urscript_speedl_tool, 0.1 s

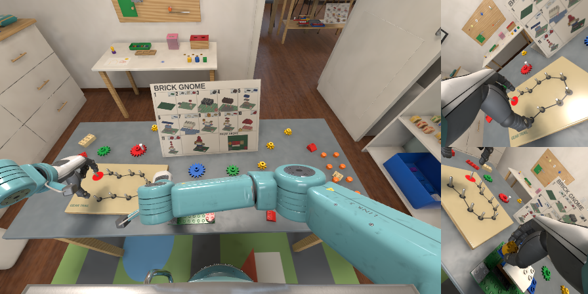R -165 527 225, 0 100 0, -26 0 97, 24, tips 15 27 124, 24 67 125, 7 67 125. L -398 486 251, -1 100 0, 15 0 -99, 49, tips 15 -3 124, 16 -90 125, 6 -43 74. Base. Head 0 52. Camera 630, 0 78 62, 100 0 0

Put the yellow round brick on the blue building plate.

speedl(in_tool([-0.003, -0.004, 0.019, 0.00, 0.00, 0.00]), a=5) # right
rq_move(230) # right
set_thumb([0.000, 0.000, 0.000]) # right
set_index([0.000, 0.000, 0.000]) # right
set_middle([0.000, 0.000, 0.000]) # right
speedl(in_tool([0.000, 0.000, 0.000, 0.00, 0.00, 0.00]), a=5) # left
rq_move(125) # left
set_thumb([0.000, 0.000, 0.000]) # left
set_index([0.000, 0.000, 0.000]) # left
set_middle([0.000, 0.000, 0.000]) # left
set_base([0.000, 0.000, 0.00])
set_head([0.00, 0.00])
